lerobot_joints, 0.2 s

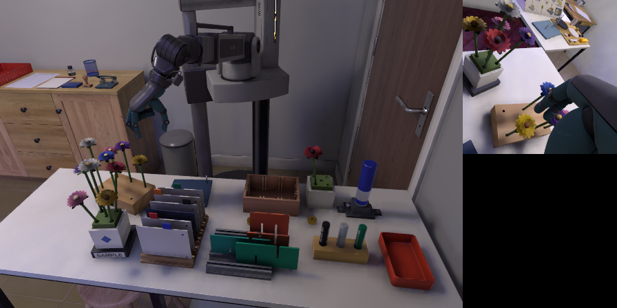R joints 31 102 77 -25 -79 51, 548 -378 246, 1 7 -100, 14 -99 -6, 58, tips 15 11 122, 24 84 123, 6 83 122, -8 31 78, -18 32 70. Torso joints 640. Base. Camera 1370 -302 653, -83 16 -53, 21 98 -4
{"j1.pos": 31.3, "j2.pos": 101.7, "j3.pos": 76.7, "j4.pos": -24.9, "j5.pos": -79.4, "j6.pos": 50.8, "grip.pos": 62, "thumb_x.pos": 15.1, "thumb_y.pos": 10.9, "thumb_z.pos": 121.8, "index_x.pos": 23.6, "index_y.pos": 84.2, "index_z.pos": 122.9, "middle_x.pos": 6.0, "middle_y.pos": 83.5, "middle_z.pos": 122.4, "ring_x.pos": -8.4, "ring_y.pos": 31.1, "ring_z.pos": 78.4, "little_x.pos": -18.3, "little_y.pos": 32.0, "little_z.pos": 70.3, "t1.pos": 639.6, "forward.pos": 0.0, "left.pos": 0.0, "turn_left.pos": 0.0}

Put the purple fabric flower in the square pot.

{"j1.pos": 35.0, "j2.pos": 101.1, "j3.pos": 91.0, "j4.pos": -27.9, "j5.pos": -79.5, "j6.pos": 53.6, "grip.pos": 62, "thumb_x.pos": 15.2, "thumb_y.pos": 10.5, "thumb_z.pos": 121.6, "index_x.pos": 23.6, "index_y.pos": 84.6, "index_z.pos": 122.9, "middle_x.pos": 5.9, "middle_y.pos": 82.9, "middle_z.pos": 122.4, "ring_x.pos": -8.5, "ring_y.pos": 31.3, "ring_z.pos": 77.7, "little_x.pos": -18.0, "little_y.pos": 32.4, "little_z.pos": 70.9, "t1.pos": 639.5, "forward.pos": 0.2, "left.pos": 0.0, "turn_left.pos": 0.0}
